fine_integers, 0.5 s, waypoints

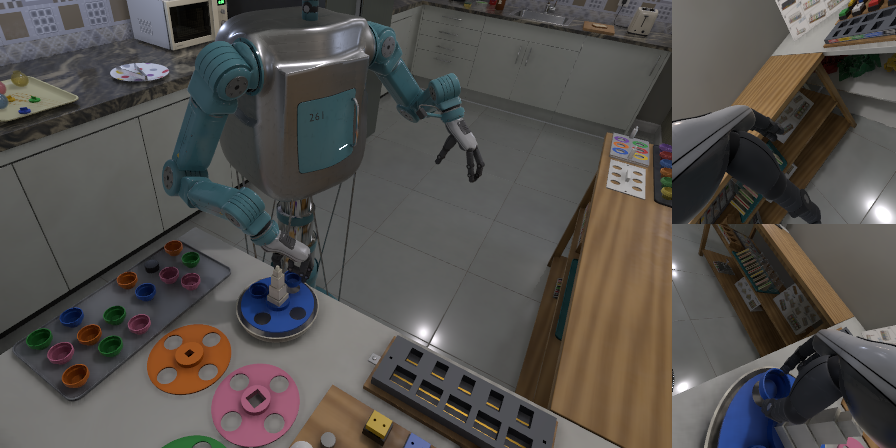R 295 -252 914, -1 0 -100, 77 64 0, 25, tips 15 19 124, 15 73 125, 6 44 63. L 360 283 1053, 0 0 -100, -100 0 0, 96, tips 15 12 123, 21 -106 124, 4 -106 125. Base. Camera 842 -706 1632, -54 58 -61, 69 72 8
29529,-25242,91356,-13311,-28380,11,2460,1523,1909,12423,1548,7299,12530,630,4437,6317,35971,28278,105312,-22213,22212,1,9600,1513,1198,12310,2122,-10566,12424,408,-10620,12530,0,0,0

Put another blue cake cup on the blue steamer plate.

29642,-25401,89529,-13475,-28406,-7,2325,1516,1802,12426,1537,7405,12532,632,4446,6316,35995,28284,105302,-22222,22207,-2,9600,1512,1197,12310,2122,-10566,12424,408,-10620,12530,12,6,-2
